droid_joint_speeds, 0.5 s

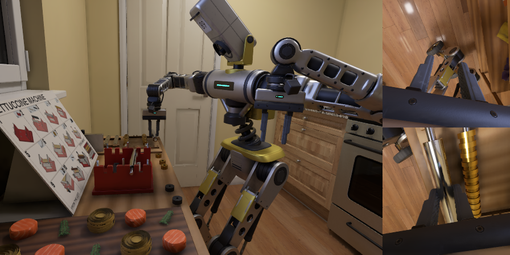R joints 70 90 -82 140 -99 82 -22, 265 -315 56, 0 0 -100, 95 -31 0, 23. L joints 120 100 -91 142 -70 111 -94, 220 340 197, 0 0 -100, 64 -77 0, 40. Torso joints 338. Base. Camera 709 703 341, -53 -82 -22, -84 54 5

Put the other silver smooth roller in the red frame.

[0.39, -0.82, 0.06, -0.16, 0.08, 0.39, 0.68, 1.00, 0.00, 0.00, 0.00, 0.00, 0.00, 0.00, 0.00, 0.64, 0.000, 0.000, 0.000, 0.000]
